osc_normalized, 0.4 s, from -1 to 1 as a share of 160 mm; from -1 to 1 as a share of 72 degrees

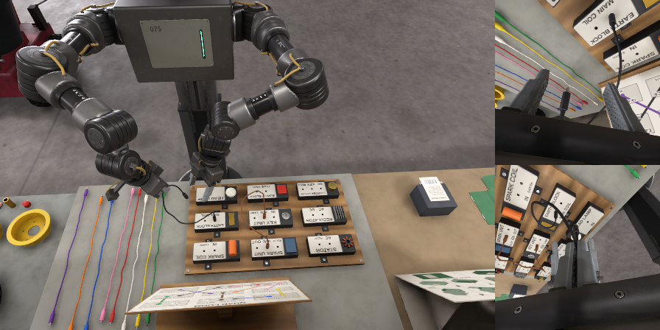R 566 -41 305, -27 26 -93, -70 -71 0, 3. L 513 44 208, 25 -35 -90, 82 58 0, 70. Base. Camera 1060 174 1032, -61 3 -79, 5 100 0

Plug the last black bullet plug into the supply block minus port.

[0.000, 0.000, 0.000, 0.000, 0.000, 0.000, 1.00, 0.000, -0.006, 0.034, 0.050, 0.037, 0.000, -0.27, 0.000, 0.000, 0.000]
